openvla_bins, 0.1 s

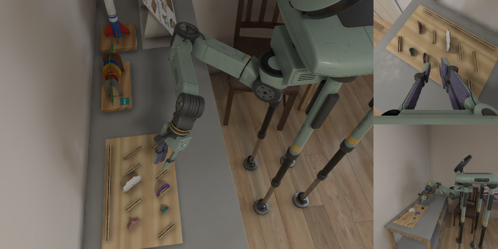R -81 127 1026, -37 74 56, -63 -64 44, 24. Base. Camera 1065, -2 -55 -84

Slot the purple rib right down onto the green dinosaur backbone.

132 136 127 128 127 127 51 128 128 128
